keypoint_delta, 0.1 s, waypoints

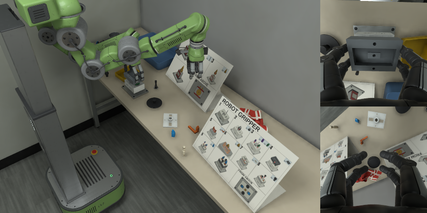R 154 802 1103, 1 100 0, -11 0 99, 25, tips 18 -20 146, 18 21 146, -18 21 146, -18 -20 146. L -160 1012 1376, -1 100 -1, -59 0 81, 98, tips 18 58 148, 18 -56 147, -18 -56 147, -18 58 147. Base. Camera 1124, 0 68 74, 100 1 0

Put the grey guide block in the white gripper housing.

R500500500500500495499500504i500501500m500500500r500500500 L500515500509501488491501511t500481501i500531499m500531499r500464499 B501500500
